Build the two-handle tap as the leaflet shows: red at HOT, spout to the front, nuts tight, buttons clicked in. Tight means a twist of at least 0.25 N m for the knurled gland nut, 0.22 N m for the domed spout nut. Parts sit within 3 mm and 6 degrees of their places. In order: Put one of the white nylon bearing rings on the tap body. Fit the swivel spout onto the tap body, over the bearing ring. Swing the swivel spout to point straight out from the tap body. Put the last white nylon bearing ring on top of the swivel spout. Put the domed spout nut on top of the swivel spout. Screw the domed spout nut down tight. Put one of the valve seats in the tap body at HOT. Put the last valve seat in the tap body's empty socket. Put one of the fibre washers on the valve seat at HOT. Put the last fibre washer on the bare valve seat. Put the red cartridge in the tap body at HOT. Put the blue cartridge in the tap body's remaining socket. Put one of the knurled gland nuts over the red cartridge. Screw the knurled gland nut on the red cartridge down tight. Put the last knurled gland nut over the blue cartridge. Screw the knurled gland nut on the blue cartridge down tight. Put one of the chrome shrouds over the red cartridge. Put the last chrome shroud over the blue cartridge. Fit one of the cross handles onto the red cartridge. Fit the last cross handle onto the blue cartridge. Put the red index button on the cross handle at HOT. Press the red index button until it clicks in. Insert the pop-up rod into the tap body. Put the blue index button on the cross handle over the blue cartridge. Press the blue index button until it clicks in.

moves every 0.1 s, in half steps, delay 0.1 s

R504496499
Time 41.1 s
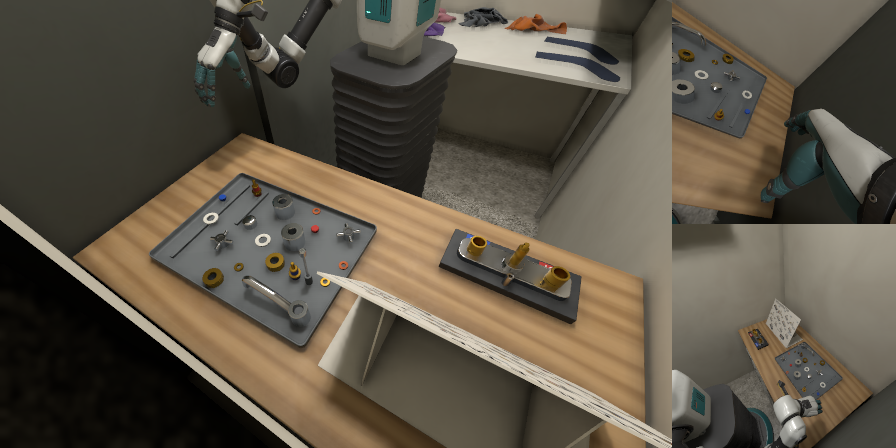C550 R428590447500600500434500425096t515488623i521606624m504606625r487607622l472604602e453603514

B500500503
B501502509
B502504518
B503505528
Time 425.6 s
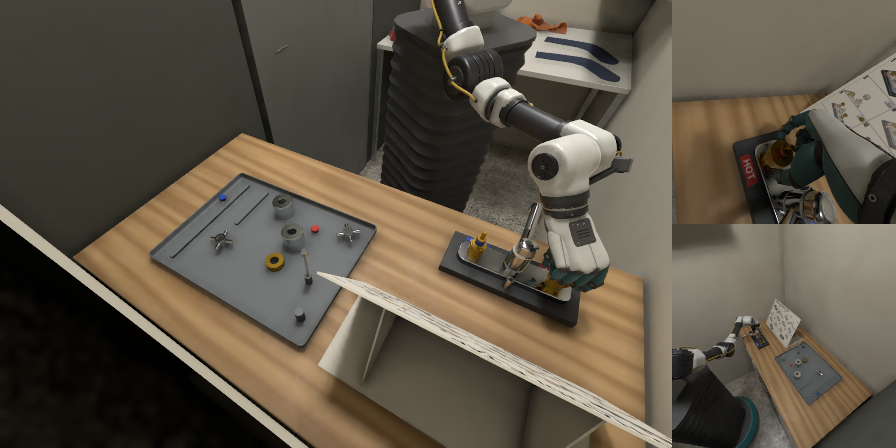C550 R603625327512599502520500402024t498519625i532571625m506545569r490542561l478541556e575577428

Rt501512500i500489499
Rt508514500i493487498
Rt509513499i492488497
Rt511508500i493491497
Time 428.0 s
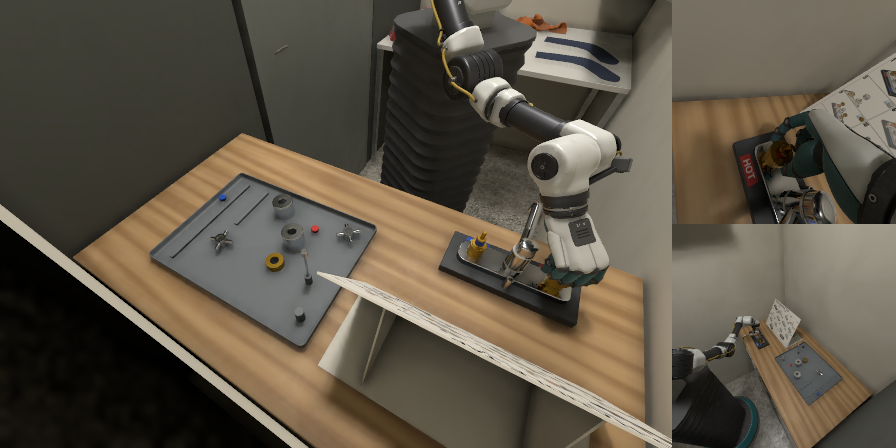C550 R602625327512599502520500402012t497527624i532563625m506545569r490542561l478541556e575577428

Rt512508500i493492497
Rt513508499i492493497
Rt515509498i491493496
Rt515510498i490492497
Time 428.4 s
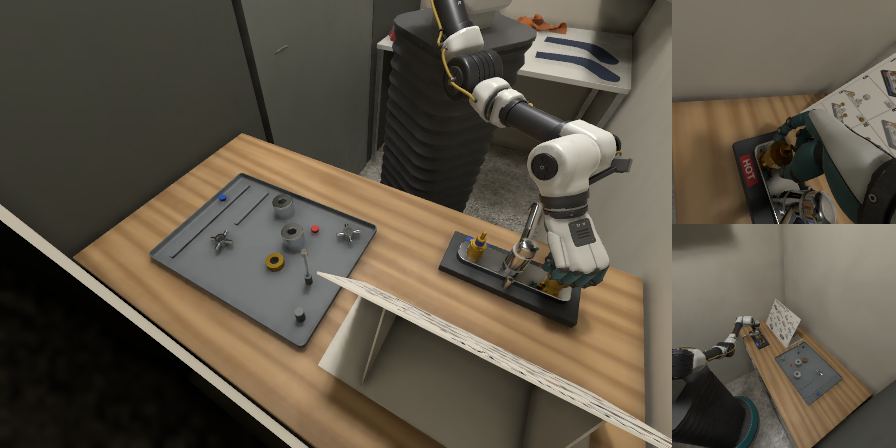C550 R602625327512599502520500402018t501523625i528566625m506545569r490542561l478541556e575577428

Rt515511497i491490497
Rt513513497i493489497
Rt510514497
Rt504500499i497502500
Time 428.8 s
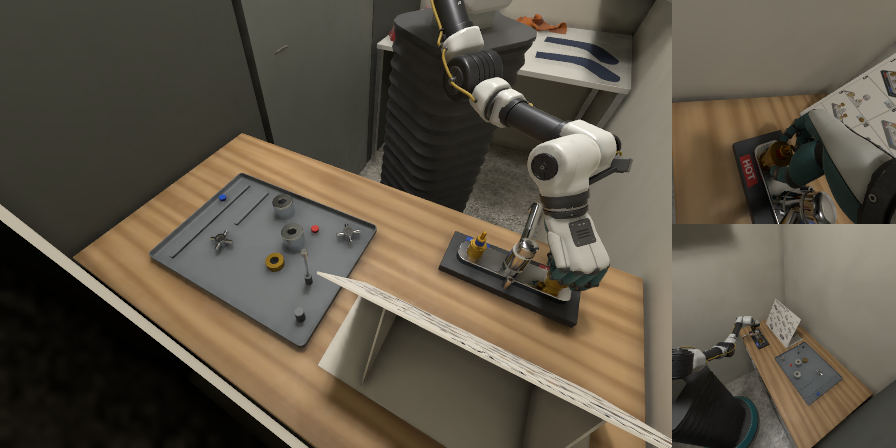C550 R603625327512599502520499402023t514519625i516570625m506545569r490542561l478541556e575577428

Rt502497499i498505500
Rt500496499
Rt494497500i504503500
Rt486501500i513499500
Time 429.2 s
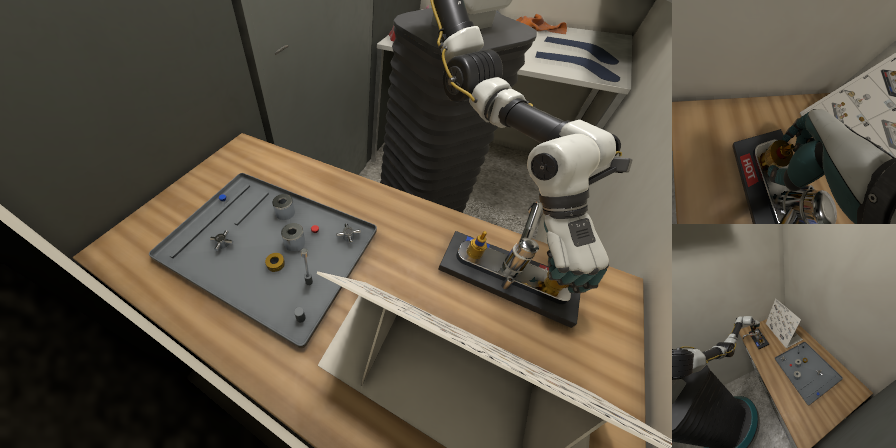C550 R602625327512599502520500402029t517516624i514575625m506545569r490542561l478541556e575577428

Rt480506500i519494500
Rt482509500i517492500
Rt492510500i508491499
Rt502512500i498489498
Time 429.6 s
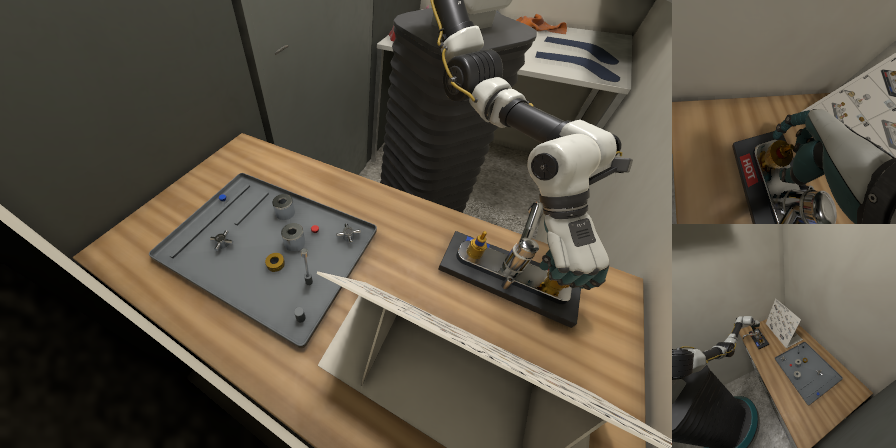C550 R602625327512599502520500402018t494523624i535567625m506545569r490542561l478541556e575577428

Rt509514500i493487498
Rt511509500i493490498
Rt511508500
Rt512508500i493492497
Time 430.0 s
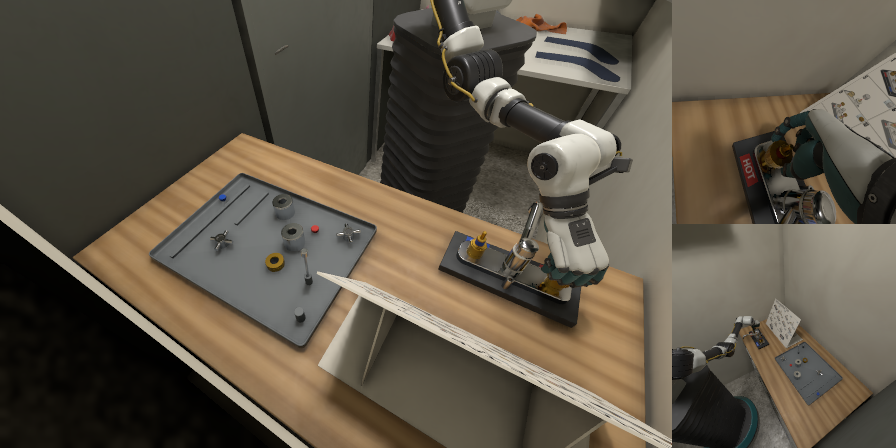C550 R602625327512599502520500402012t497527624i532564625m506545569r490542561l478541556e575577428

Rt513508499i492492497
Rt514508499i491492497
Rt515509498i491492497
Rt515510498i491491497
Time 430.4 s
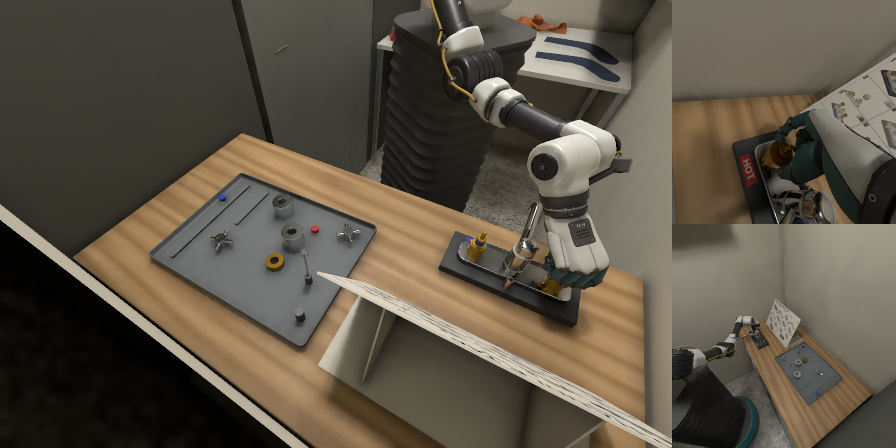C550 R602625327512599502520500402018t503523624i526567625m506545569r490542561l478541556e575577428

Rt514512497i491490497
Rt512513497
Rt506500499i496501500
Rt504497499i499504500
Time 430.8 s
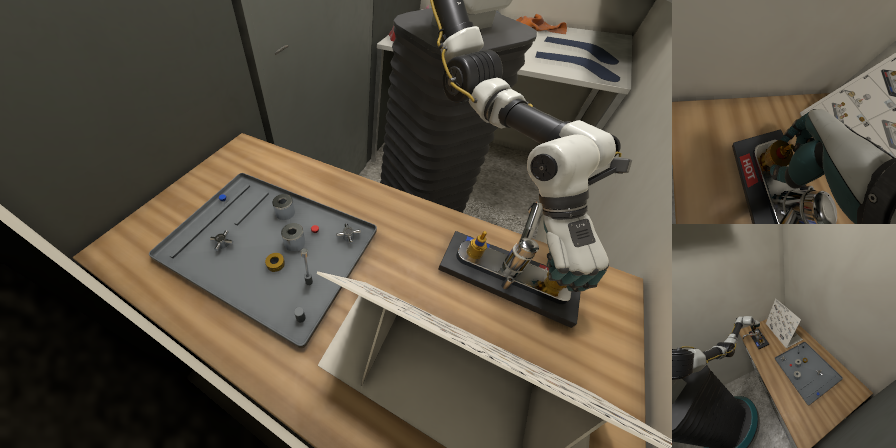C550 R602626327512599502520500402023t514520625i515570625m506545569r490542561l478541556e575577428

Rt502496500i499505500
R501496502t498497500i502504500
R501498502t489499500i509501500
Rt482504500i517496500
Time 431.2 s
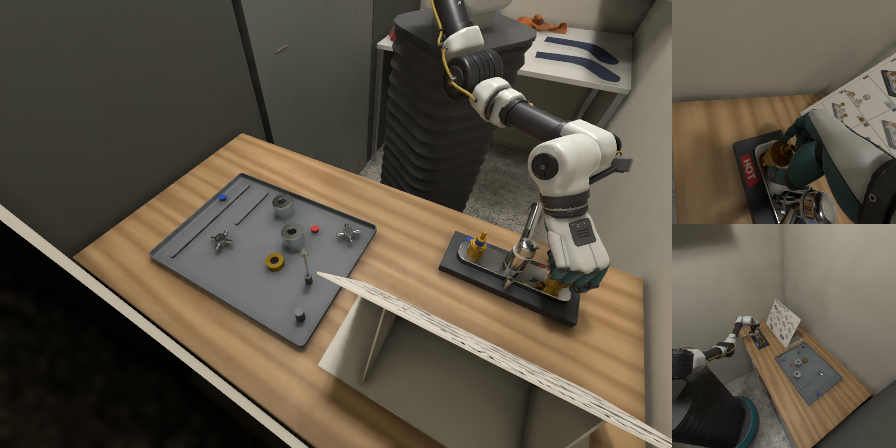C550 R603625327512599502520500402029t515516624i515575625m506545569r490542561l478541556e575577428

Rt480508500i518492500
Rt488509500i512491500
Rt498511500i502490499
Rt507513500i495487498
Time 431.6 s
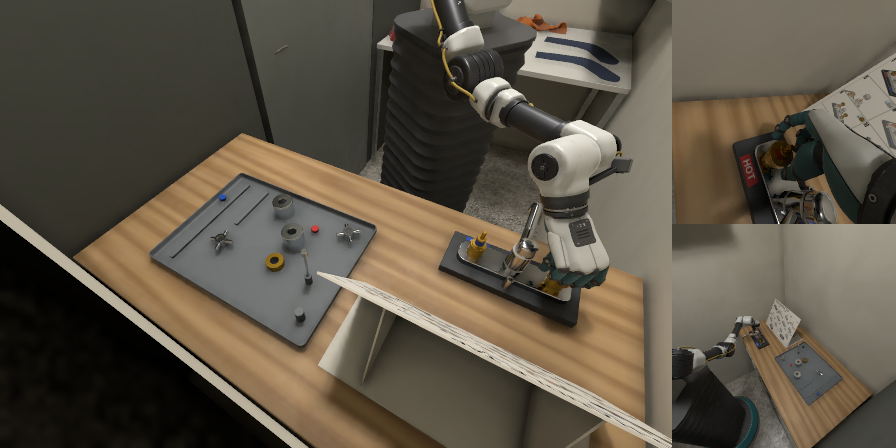C550 R603625327512599502520500402018t494523624i535567625m506545569r490542561l478541556e575577428

Rt509514500i492487497
Rt511509500i494491497
Rt511508500i493492497
Rt513508499i492493497
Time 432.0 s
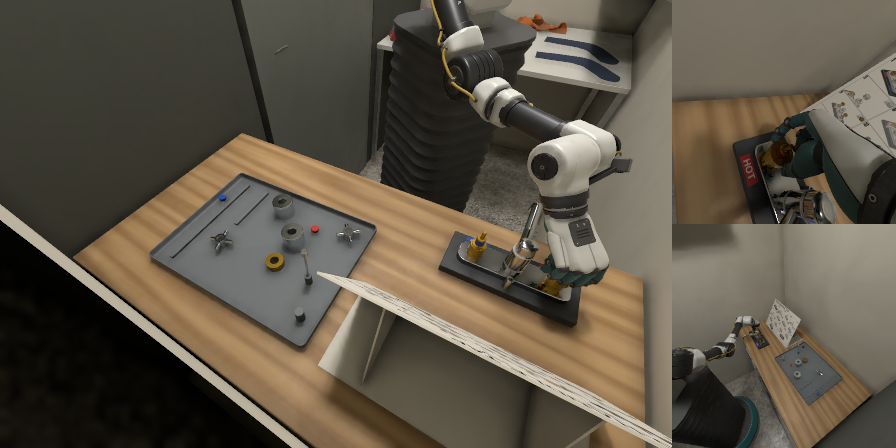C550 R602625327512599502520500402014t498525625i532563625m506545569r490542561l478541556e575577428

Rt514508499i491493497
Rt514510498i490492497
Rt514511497i491491497
Rt514513497i492490497
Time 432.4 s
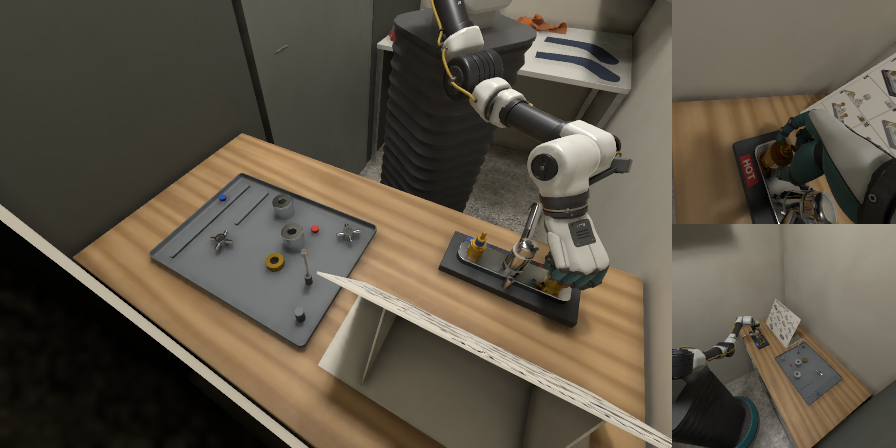C550 R603626327512599502520500402022t507520625i522569625m506545569r490542561l478541556e575577428

Rt512514497i494489497
hold
Rt503500499i497503500
Rt502497499i499506500
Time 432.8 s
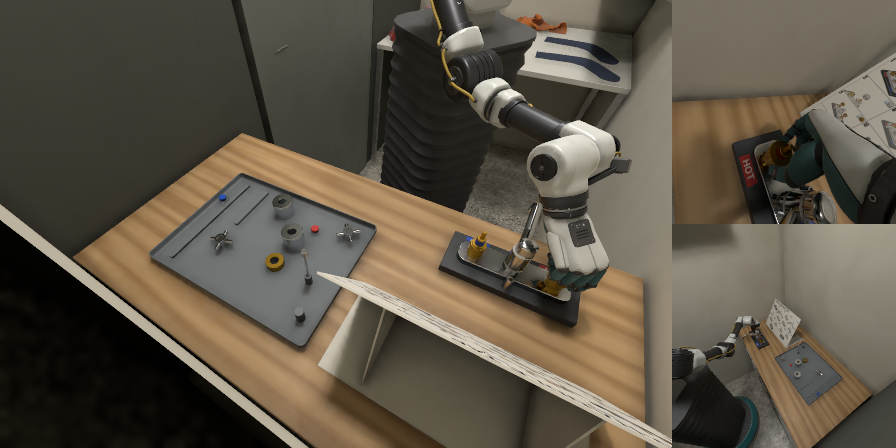C550 R602626327512599502520499402024t516519625i515570625m506545569r490542561l478541556e575577428

Rt500496499
Rt493498500i506503500
Rt484502500i514498500
Rt480507500i519493500
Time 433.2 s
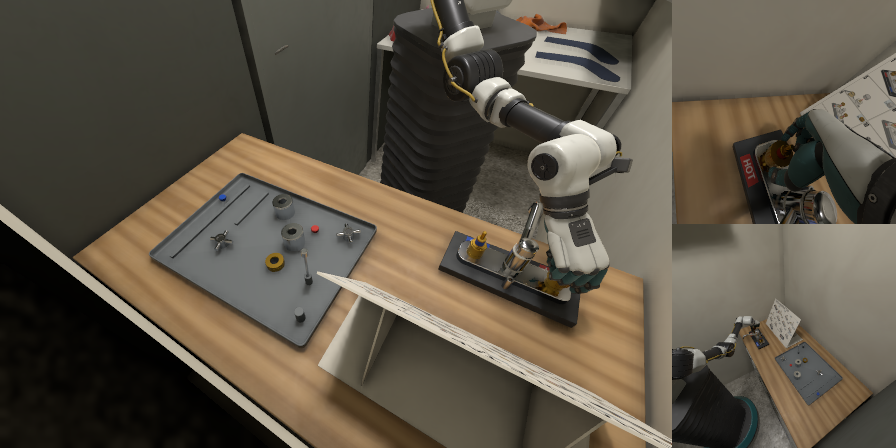C550 R603625327512599502520500402030t512515624i518576625m506545569r490542561l478541556e575577428

Rt484510500i515491500
Rt494510500i506490499
Rt504513500i497488498
Rt509514500i492487498
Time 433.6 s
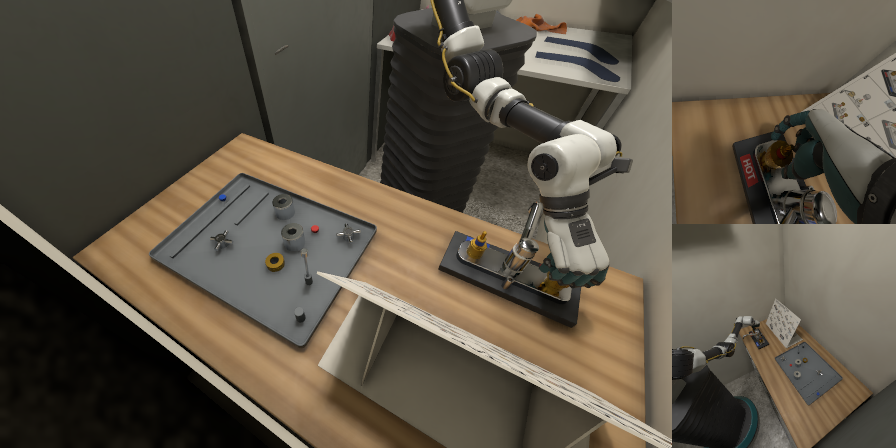C550 R603625327512599502520500402014t495525624i535565624m506545569r490542561l478541556e575577428

Rt511509500
Rt511508500i494492498
Rt512508500i493492497
Rt513508499i492493497
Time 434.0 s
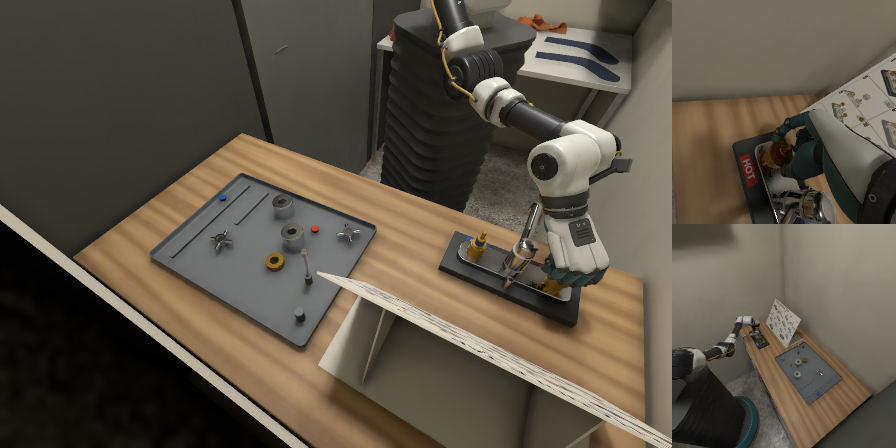C550 R602625327512599502520500402014t498525625i531564625m506545569r490542561l478541556e575577428

Rt514509498i491493496
Rt515510498i491492497
Rt515511497i491491497
Rt514513497i493490497
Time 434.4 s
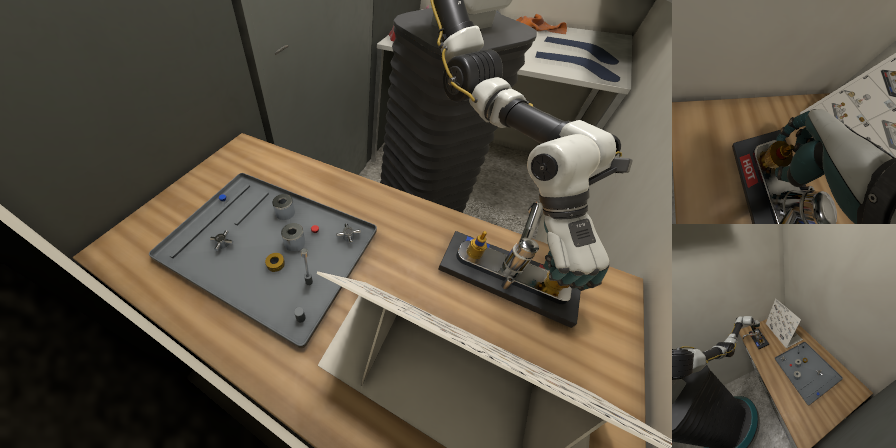C550 R603625327512599502520499402021t506520625i522568625m506545569r490542561l478541556e575577428

R501498504t511514497i495489498
Rt505500499i497502500
Rt503497499i498505500
Rt501496500i499505500
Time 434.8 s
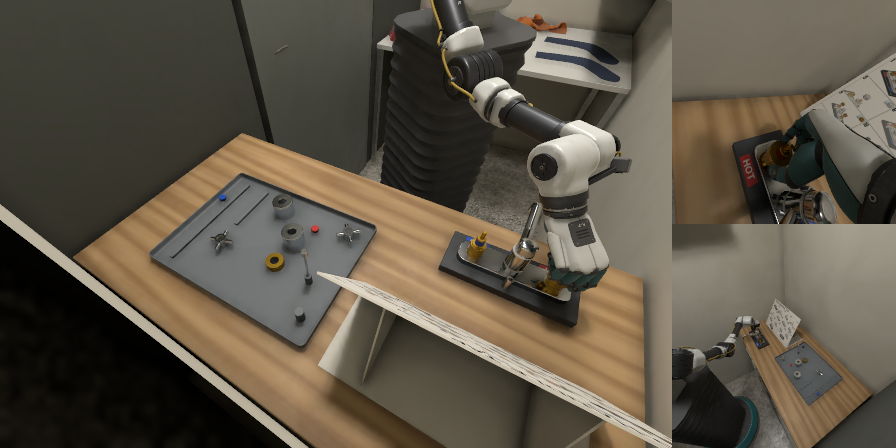C550 R602626327512599502520499402025t516518624i515571625m506545569r490542561l478541556e575577428

Rt496497500i503503500
Rt487500500i511500500
Rt481505500i518495500
Rt481509500i518492500
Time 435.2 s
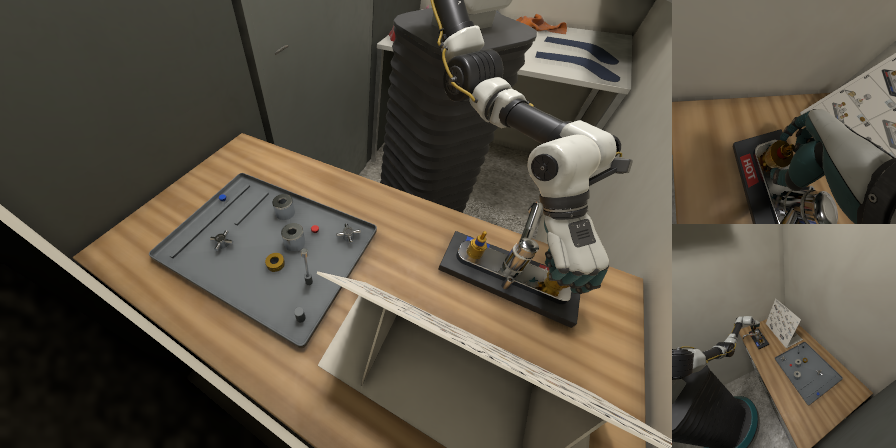C550 R603626327512599502520500402029t508516624i522575625m506545569r490542561l478541556e575577428

Rt490510500i510491499
Rt500512500i500489499
Rt508514500i493487498
Rt510513499i493488497
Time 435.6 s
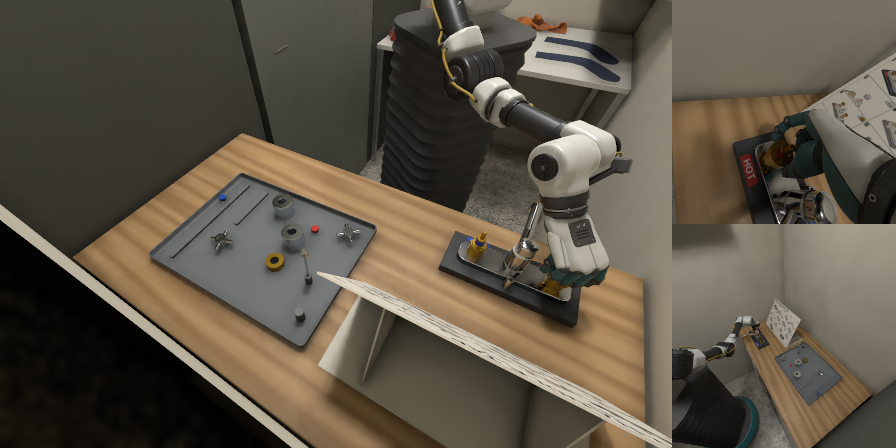C550 R603626327512599502520500402013t495526624i534563625m506545569r490542561l478541556e575577428

Rt511509500i493491497
Rt512508500i493492497
Rt513507499i492492497
Rt514508499i491493497
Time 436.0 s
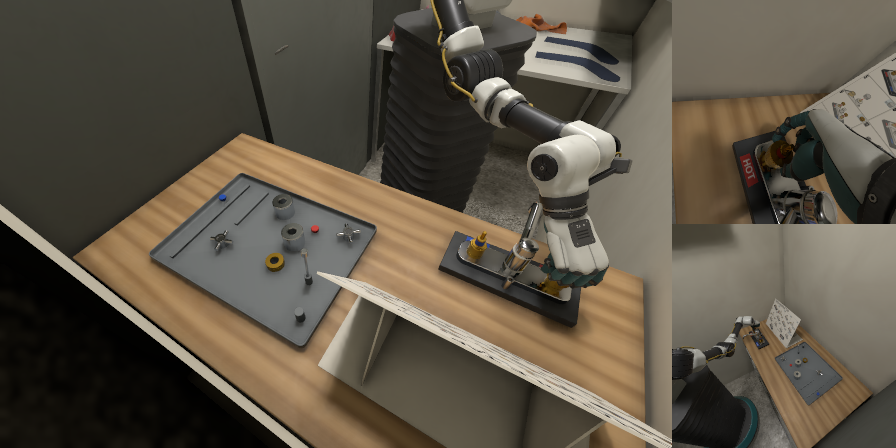C550 R602626327512599502520500402014t498525624i531564625m506545569r490542561l478541556e575577428

Rt516509498i491492497
Rt516510498i491491497
Rt515512497i492490497
Rt514513497i494489497
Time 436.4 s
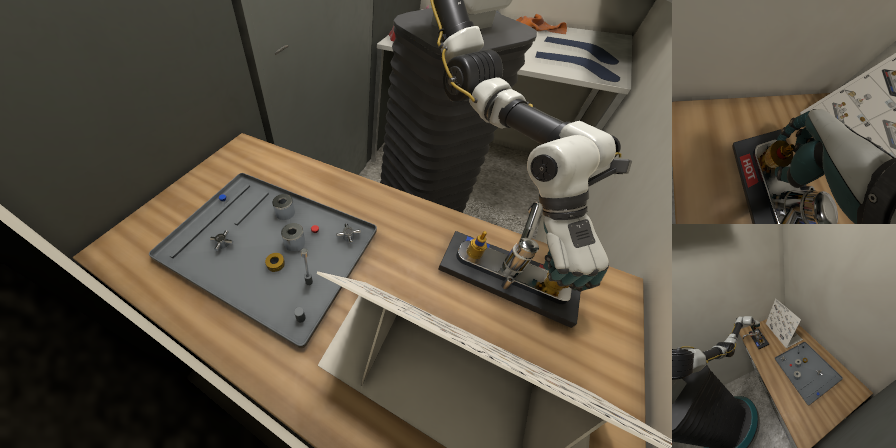C550 R603626327512599502520500402021t507520624i521569625m506545569r490542561l478541556e575577428

hold
Rt506509499i499493499
Rt505501500i498501500
Rt505496500i498506500
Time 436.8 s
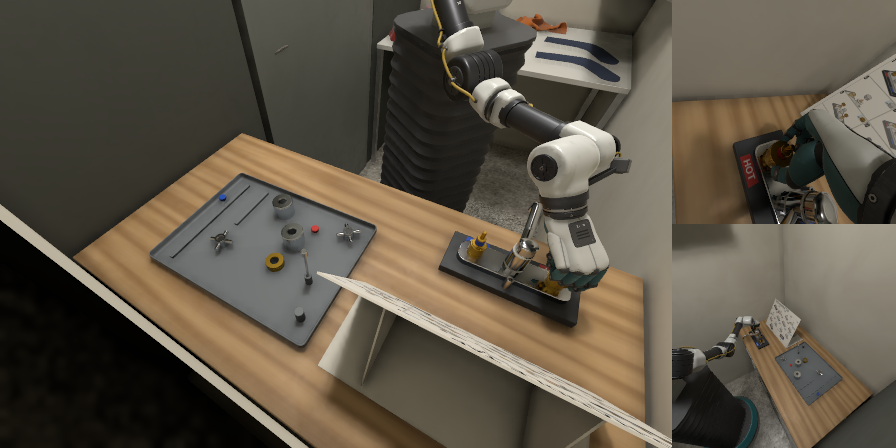C550 R603626327512599502521499402023t512519624i516570625m506545569r490542561l478541556e575577428

hold
Rt501497500
Ri501501500
Rt498499500
Rt500501500i499500500
Rt500501500i500501500m500499503r500499501l500499501
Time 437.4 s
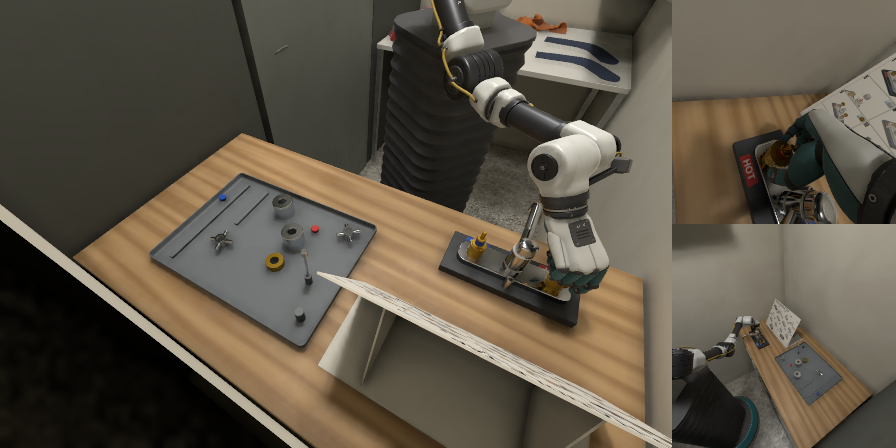C550 R603626327512599502520500402030t515515624i514576625m506545569r490542561l478541556e575577428

Rt500501500i501502500m500499505r500498504l500500502
Rt499501500l501498504
R501486504t499489500i500512500r500499503
R501470504t500486500i500515500m500500501
R501448504499500504500
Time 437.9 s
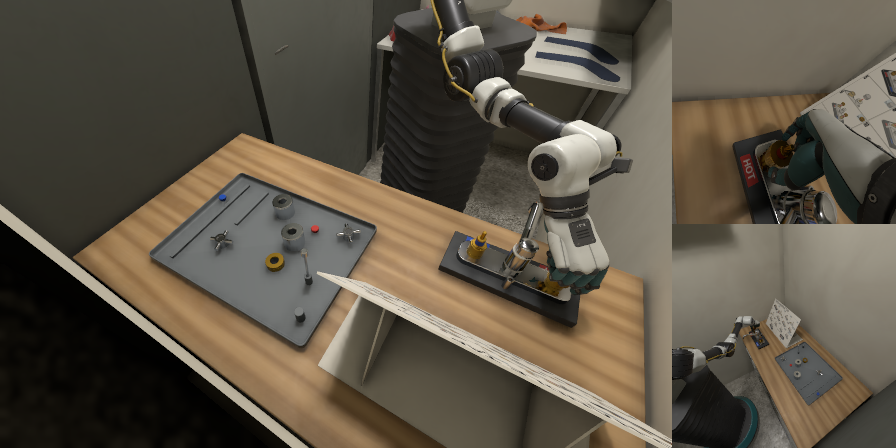C550 R603625327512599502520500402033t515514625i515580625m506544574r490540565l479539559e575577428

R501432504498500513500t500494500
R503434503498500518500
R504452505497500516500
R504472505498500511500
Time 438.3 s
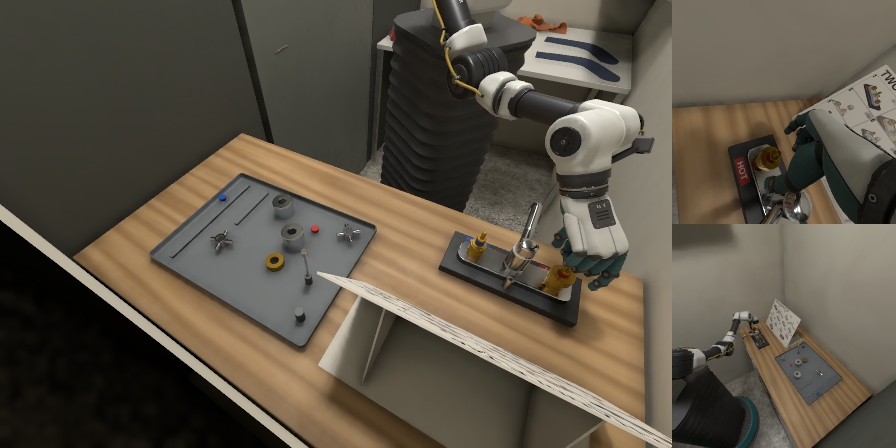C550 R602614327505600501520500402051t515501625i515592625m506543574r490540566l479539560e578576428

hold
hold
hold
hold
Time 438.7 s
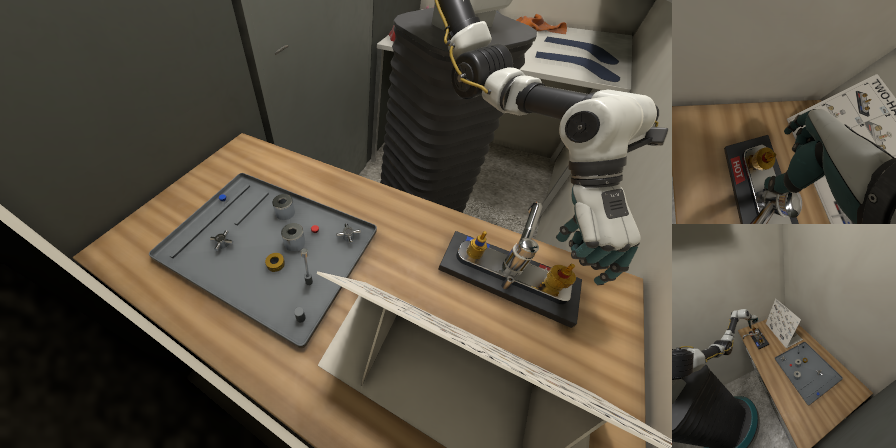C550 R603611328500600500520500402051t515501625i515592625m506543574r490540566l479539560e579575428

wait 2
Ri500501500m500500501
Rt500497500i502505501m499501512
Rt500492500i505509500m498511532
Rt500489499i507511499m499539546
Rt500490498i507508498m501559536
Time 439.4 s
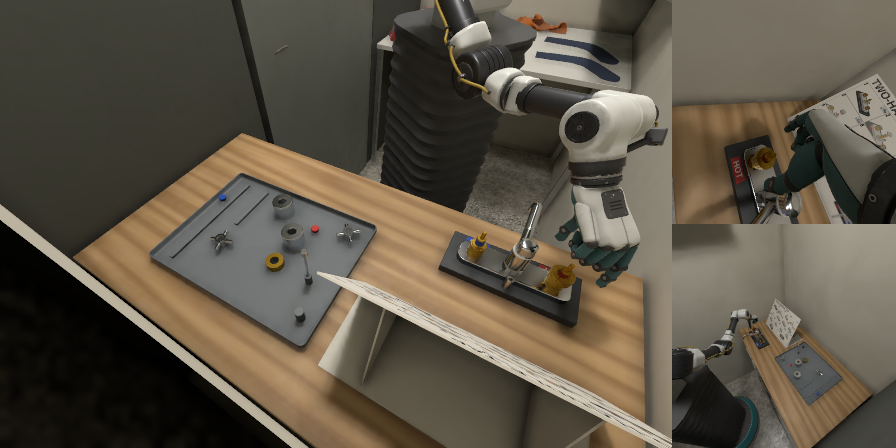C550 R602611328500600500520500402058t515498625i517598626m506544589r490540566l479539560e579575428

Rm502547518
Rm502528502
Ri500503499
hold
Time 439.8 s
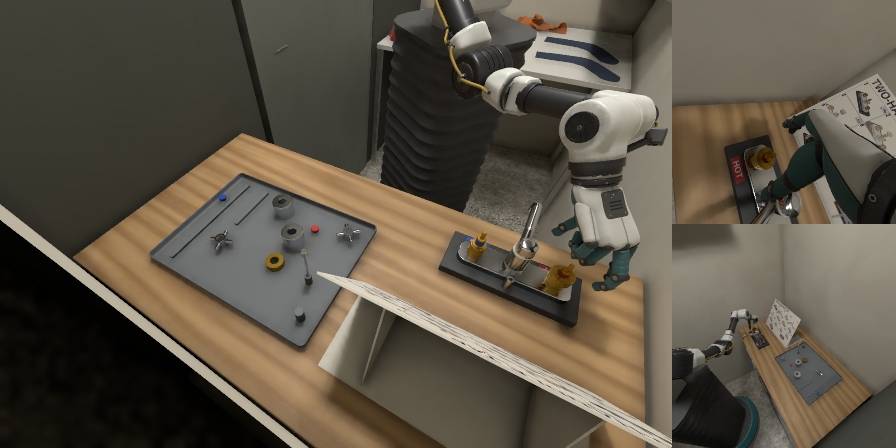C550 R602611328500600500520500402096t515488623i524602626m506602626r490540566l479539560e579575428

hold
hold
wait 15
R501504502t500504501i500497500m500496500
R501510502t500517502i500488501m500487501
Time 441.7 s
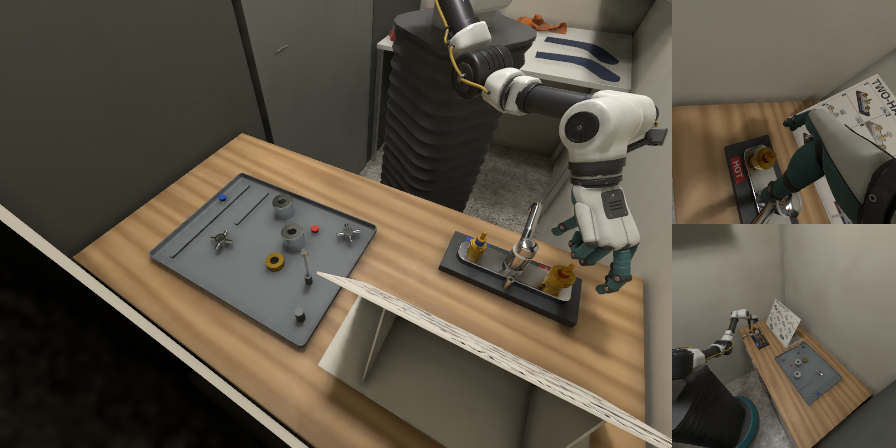C550 R602611328500600500520500402096t515488623i523605625m507606625r490540566l479539560e579575428

R501516502m500487500
R501516502t500513500i500492499m500488500
R501514502t500510500i500493499m500488500
R501514504t500505500i500490500m500488501
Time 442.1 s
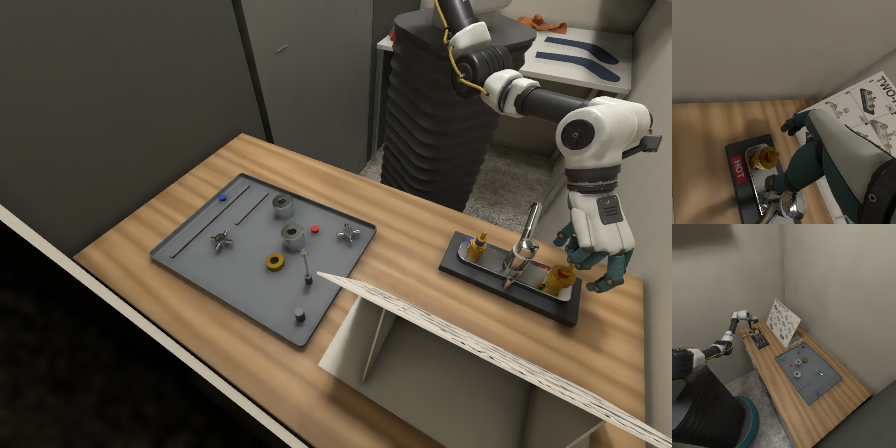C550 R602614327500600500520500402073t515504625i523592626m507592625r490540566l479539560e579575428

R501514504t500506500i501490500m500495500
R501514504t500504500i501496500m500495500
R501514502i500497500
R501516502t500501500m500498500
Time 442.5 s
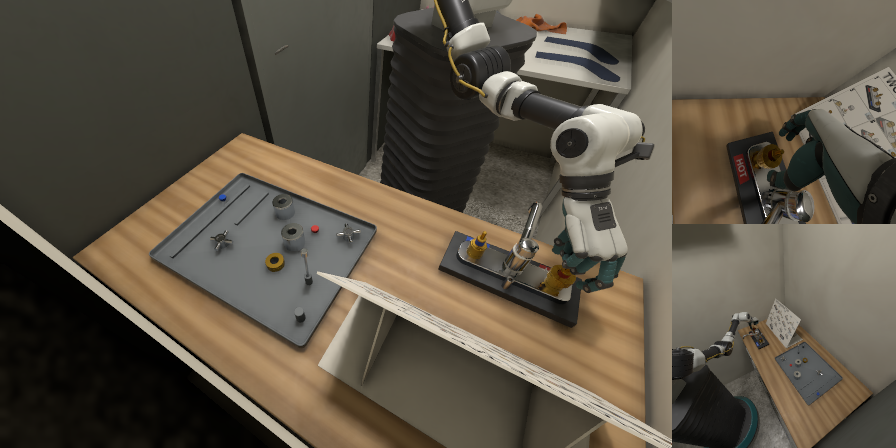C550 R602618328500600500520500402054t515512625i524582626m507581625r490540566l479539560e579576429

R501516502t500505499i499495499m500497499r500500499l500500498
R501514502t500501500i500499500m500499500r499500500l500500499
R501514502m500501500r500500501l500500501
R501514502m500501500r500500501l500500501
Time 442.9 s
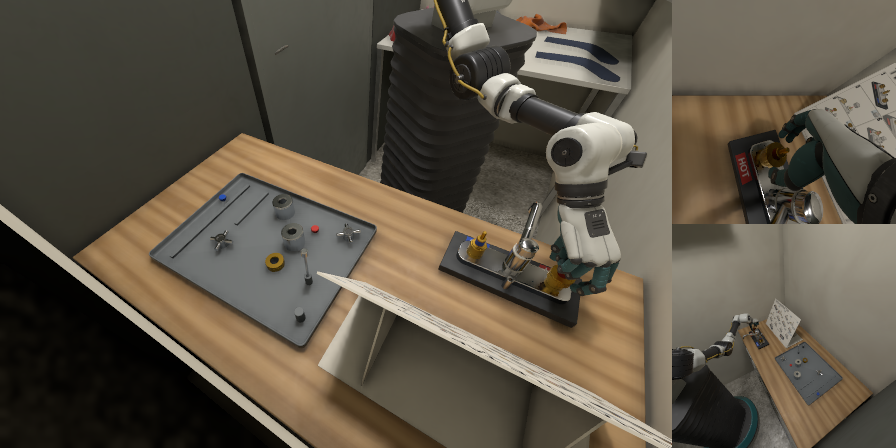C550 R602622327500600500520500402049t515515624i523579625m507579625r490540565l479539559e579576429

R501514502
R501512504
hold
R503500503
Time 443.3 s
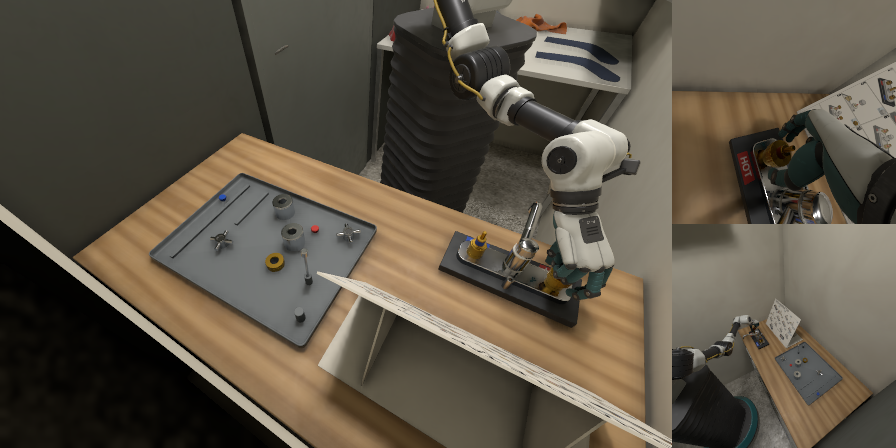C550 R602625327500600500520500402051t515514625i524580626m507580625r490540566l478539560e579576429

hold
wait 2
Rt500505500i500495500m500495500
hold
Rt500505500i500494500m500495500
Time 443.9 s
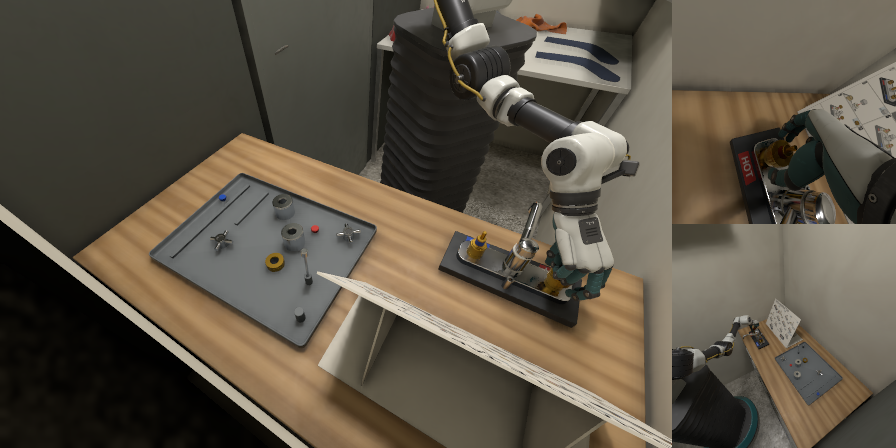C550 R603626327500600500520500402049t515514625i524579626m507579625r490540566l478539560e579576429

Rt500505500i500494500m500495500
Rt500499500i500494500
Rt500499500i500494500m500496501
R501496502i500499499m500495500
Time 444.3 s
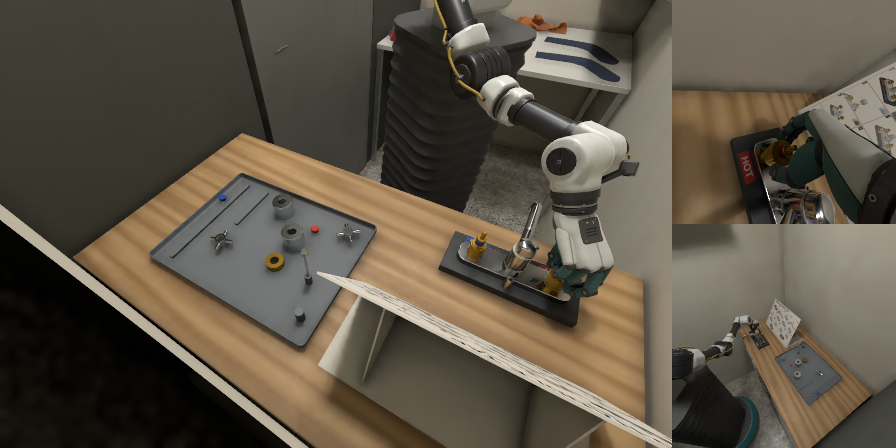C550 R603626327500600500520500402038t515517625i524570626m506571626r490540566l478539560e579576429

Rt500502500i500498500m500499500
Rt501515497i499492498m500495497r500500498l501500499
Rt502527494i498486497m499490496r500500497l501500497
Rm499489496r500500497
Rt502525494i498485496m499488496r500500497l501500497
Rr500500497
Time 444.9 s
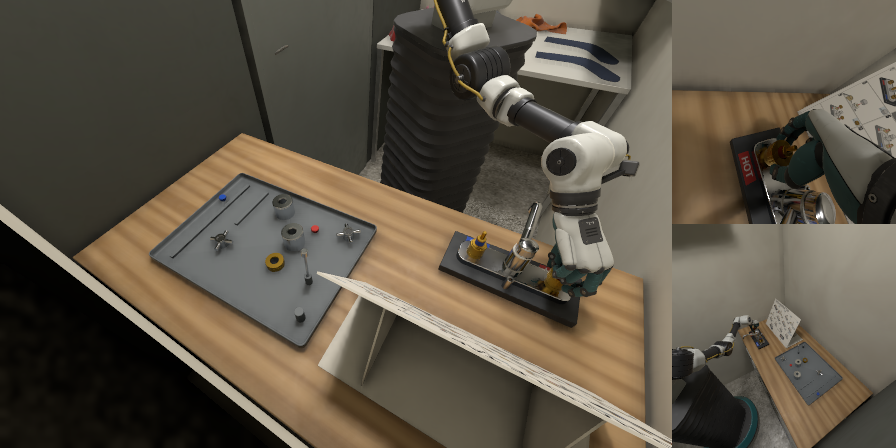C550 R603626327500600500520500402034t515520624i523569626m506570625r490540563l479539557e579576429

Rr500500497l501500498
Rr500500497l500500498
hold
Rr500501497l500500498
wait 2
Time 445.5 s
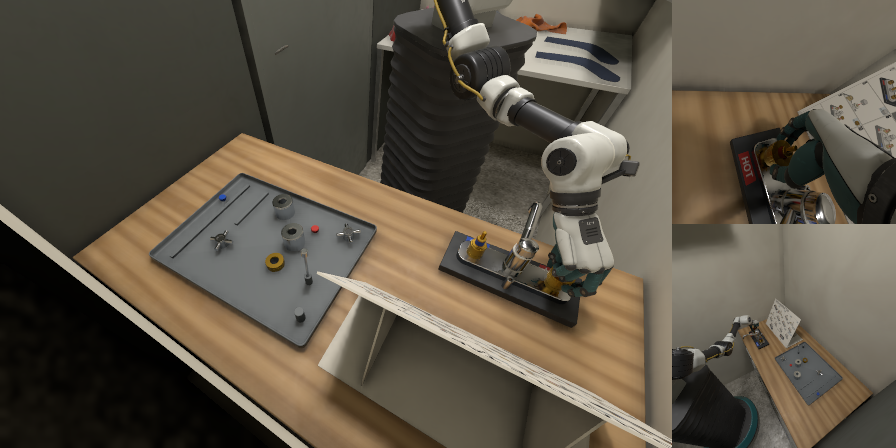C550 R603626327500600500520500402034t515520624i523569626m506569625r490540558l479539553e579576429

Rm500489497r499501499l500501499
hold
R499496503
Rr500501499l500501499
hold
R499496503t502528492i498484495m500488495r500501499l500501499
Rt502531491i498482495m500486495r500502499
Rt503535489i498481494m500485494
R499496503498504501500
R499496503498512501500
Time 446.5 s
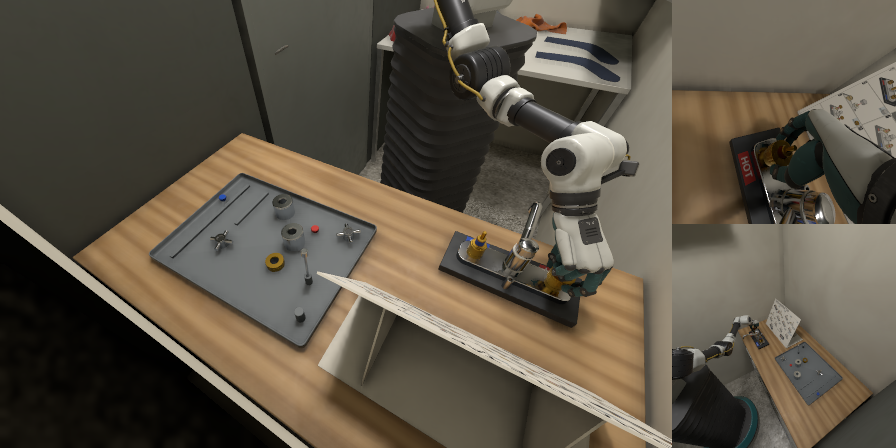C550 R602626327500600500520500402034t514520625i524568626m507569625r490543556l478541551e579576429

R499496504500520500500
R499496503500524500500
R499496503500524500500
R499496503501524502500
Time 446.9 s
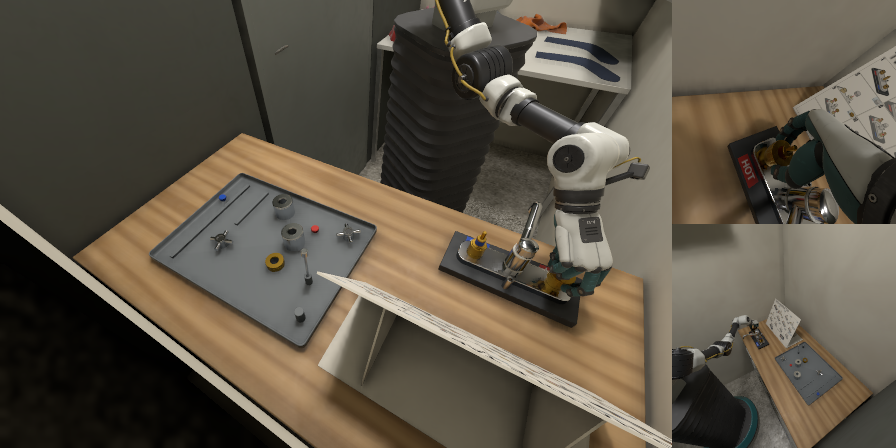C550 R603626327500600500507500400033t513520624i525568625m507570625r490543556l478541551e580576429

R497496503501524502500t507534489m498484494
R497494503498524501500
R497494503498520501500
R497496503500514500500t510534489m499483494
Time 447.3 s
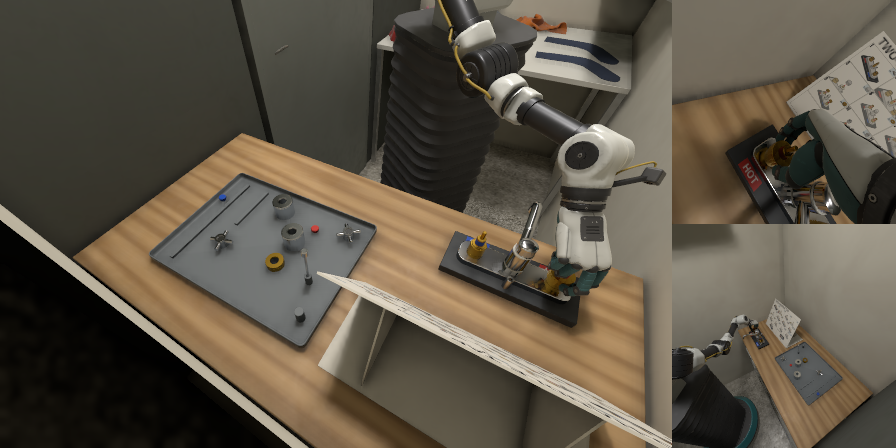C550 R603626327500600500492500400033t511521624i525567625m507570625r490543556l478541551e582575429

R497496503501510502500
R497494503500510500500
R497494503500510500500
R497496503500510500500
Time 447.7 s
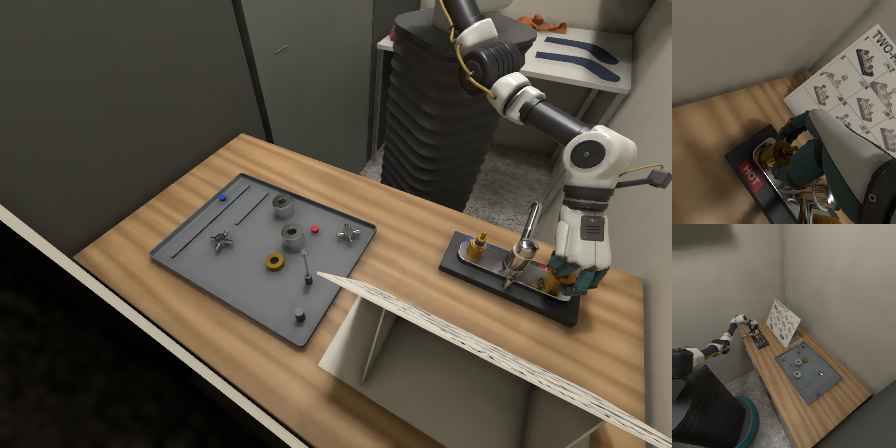C550 R603626327500600500485500401033t512521624i525567625m507570625r490543556l478541551e583574429

R497496503501510502500t510534488i496482494
R497496503501510502500
R497494503500510500500
R495496504500510500500
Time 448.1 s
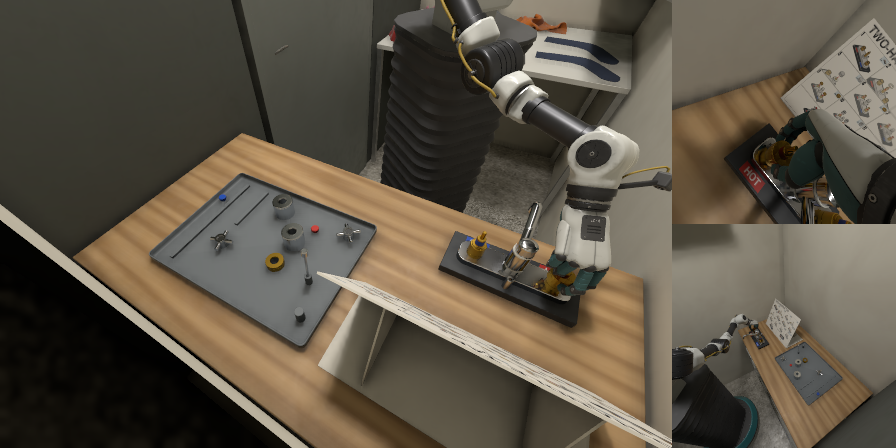C550 R603626327500600500480500402033t513521624i525567625m507570625r490543556l478541551e584573428

R495496504500510500500
R495496504501510502500
R495496504501510502500t510533489m498482493
R495494504500510500500
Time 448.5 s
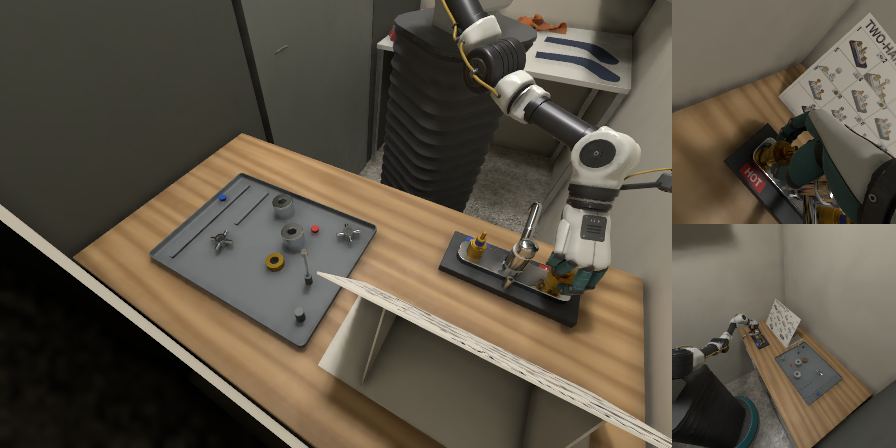C550 R603626327500600500476500403032t514521624i525567625m507570625r490543556l478541551e585572428

R499496504500498500500
hold
hold
hold
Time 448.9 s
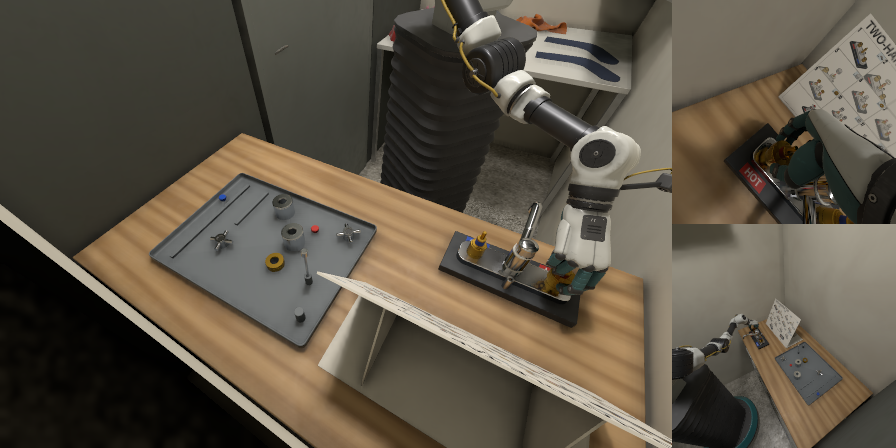C550 R603626327500600500477500403032t516521624i524567625m506570625r490543556l478541551e585572428

hold
R501496504500500500500
hold
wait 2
R501496504500500500500
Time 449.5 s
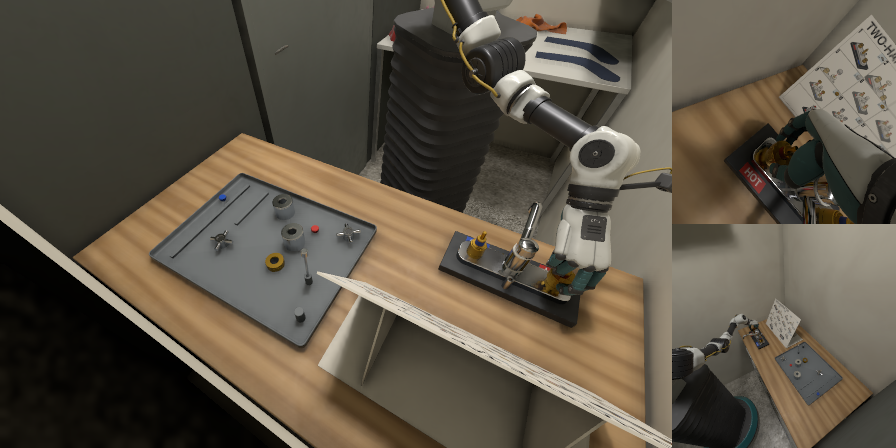C550 R603626327500600500478500403032t516521624i524567625m506570625r490543556l478541551e585572428

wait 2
Rt507533489m500483494
Rt505526493i498486496m500487496
R501496504500504500500t502509499i499495499m500496499
R499494504500506500500t500499500i500501500m499501500
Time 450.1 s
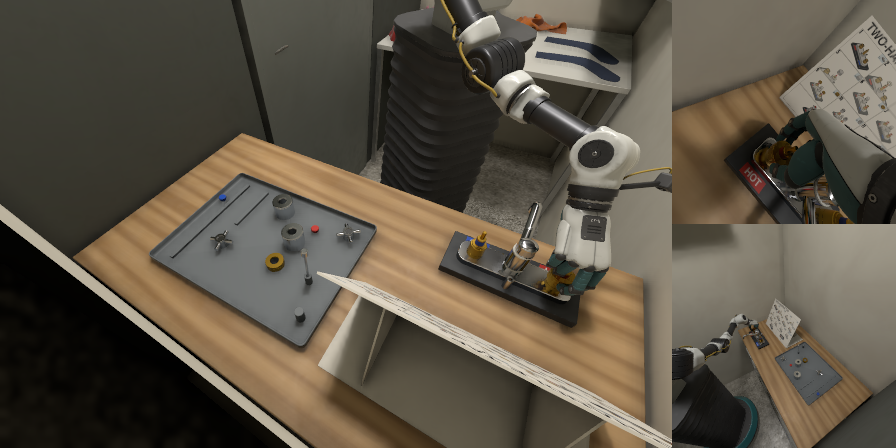C550 R603626327500600500478500402033t515520624i524567625m506570626r490543556l478541551e585572428

Rt501497500i500503500m499503500
Rt501495500i500505500m500504500
Rt500492499i499512499m500510499r500498504l500499504
Rt499495500i499510500m501507500r500499503l500499503
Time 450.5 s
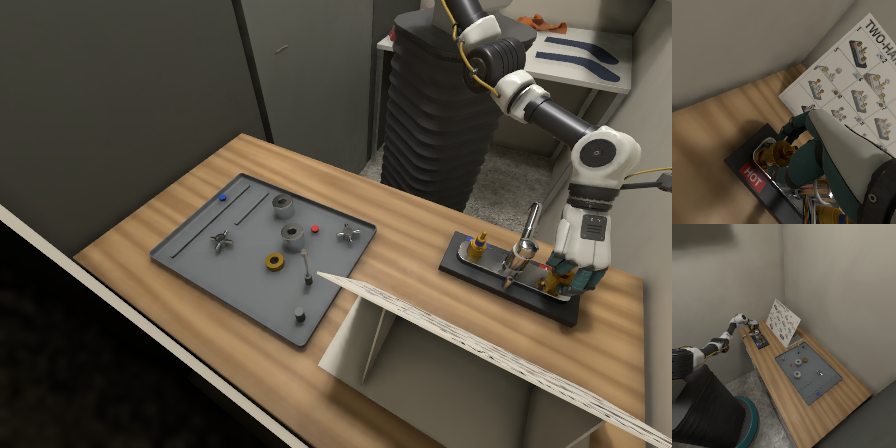C550 R603626327500600500476500403041t516517624i524572626m506574626r490543556l478541551e585572428

Rt499498500i500506500m501504500r500498506l501498506
Rt500501500i500501500l501500503
Ri500499500m500499500r500500504l500500503
R501492502t500501500r500500502l500500502
